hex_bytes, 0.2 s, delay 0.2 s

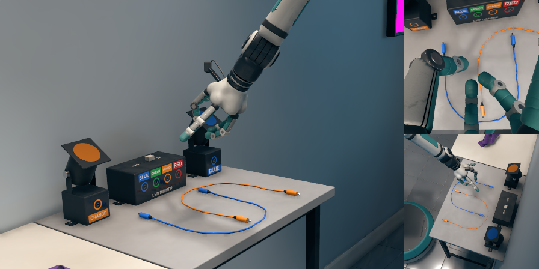R -3 331 1458, -52 79 34, 82 57 -7, 20, tips 0 -21 145, 112 -37 130, 10 14 146, -10 14 146, -112 -37 130. Base. Camera 1399, -1 23 97, 100 3 0

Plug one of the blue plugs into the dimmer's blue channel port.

61B7E39BC8808319BCDAF8007EF81A8237FC7EC8208238147E08238147DD7FC7EC800800800
